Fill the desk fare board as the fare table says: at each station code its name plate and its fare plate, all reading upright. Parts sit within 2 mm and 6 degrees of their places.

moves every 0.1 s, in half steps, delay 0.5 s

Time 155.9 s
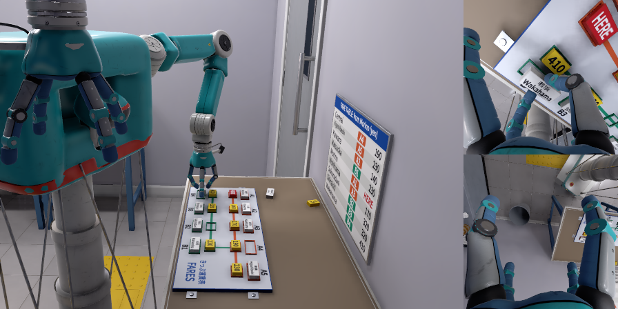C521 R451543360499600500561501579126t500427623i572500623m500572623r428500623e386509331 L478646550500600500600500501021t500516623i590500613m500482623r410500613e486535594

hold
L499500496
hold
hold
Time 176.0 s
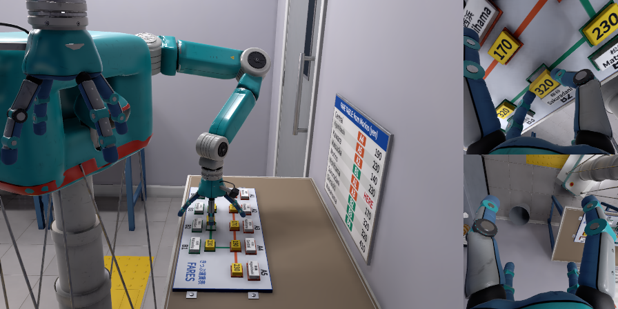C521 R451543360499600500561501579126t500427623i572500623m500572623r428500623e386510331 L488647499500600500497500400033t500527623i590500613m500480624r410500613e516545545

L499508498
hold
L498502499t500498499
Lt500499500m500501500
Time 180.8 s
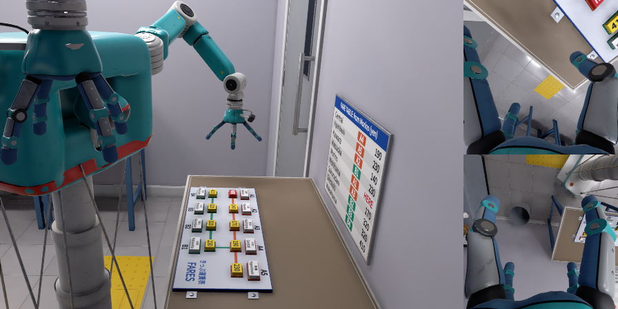C521 R451543360499600500561501579126t500427623i572500623m500572623r428500623e386510331 L505620592500600500495500400100t500557623i596500609m500444623r405500609e455514605

hold
hold
hold
hold
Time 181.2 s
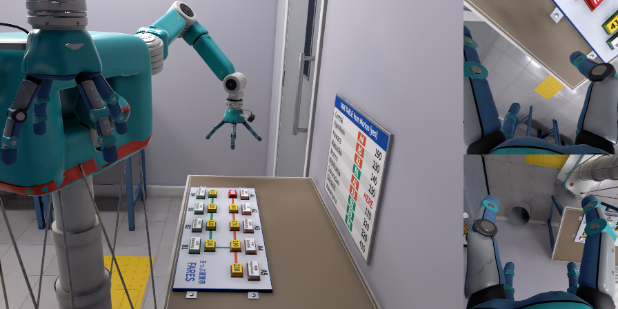C521 R451543360499600500561501579126t500427623i572500623m500572623r428500623e386510331 L505620591500600500495500400100t500557623i596500609m500444623r405500609e454514605

hold
hold
hold
hold
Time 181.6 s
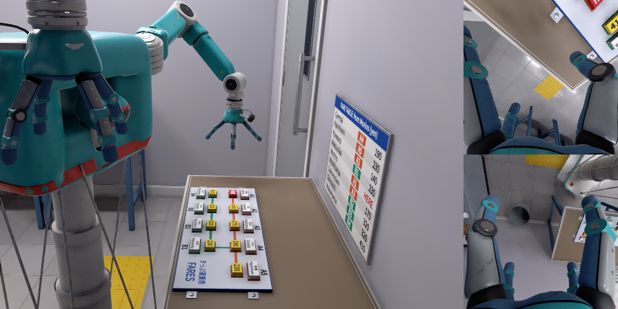C521 R451543360499600500561501579126t500427623i572500623m500572623r428500623e386510331 L505620591500600500495500400100t500557623i596500609m500444623r405500609e454514605

done
